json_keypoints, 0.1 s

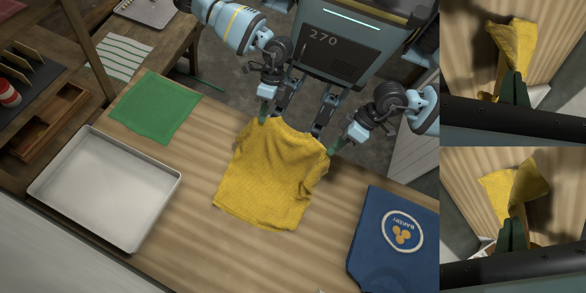R 448 -108 245, 42 14 -90, -91 -1 -42, 2. L 454 117 248, 41 -24 -88, 90 0 43, 2. Base. Camera 961 -24 991, -43 -18 -89, -47 88 4
{"right": {"points": [397.8, -124.4, 352.2, 458.2, -107.5, 249.3, 437.9, -107.6, 239.8]}, "left": {"points": [404.3, 145.9, 353.8, 463.8, 117.0, 253.1, 444.1, 117.1, 243.8]}, "base": [0.0, 0.0, 0.000]}

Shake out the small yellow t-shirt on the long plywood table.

{"right": {"points": [425.4, -124.6, 384.3, 492.8, -107.3, 285.8, 472.6, -107.4, 274.6]}, "left": {"points": [432.5, 144.9, 386.0, 497.8, 116.2, 289.0, 480.3, 116.3, 279.3]}, "base": [0.1, 0.0, 0.000]}
